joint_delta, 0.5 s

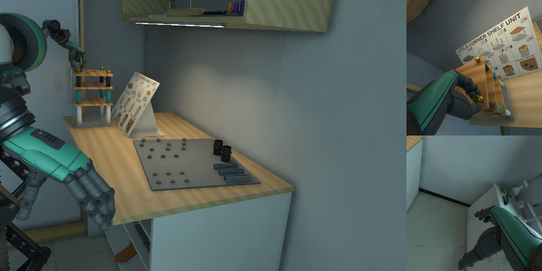R joints -4 54 42 103 64 -87 -12, 401 -548 1035, 0 0 -100, 100 0 0, 96, tips 15 -12 123, 21 106 124, 4 106 125, -13 107 122, -28 104 102. L joints -37 36 99 111 61 -96 -5, 108 686 1096, 3 4 -100, -72 -69 -5, 13, tips 15 -31 125, 24 -59 126, 6 -59 125, -10 -43 56, -22 -42 51. Torso joints 301. Base. Camera 540 -1001 1303, 11 95 -29, 99 -9 8

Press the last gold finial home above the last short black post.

R500500499501500500502500 L505486487502494513494487t506464483i496522491m499515493r500501501l500500500 B500500500
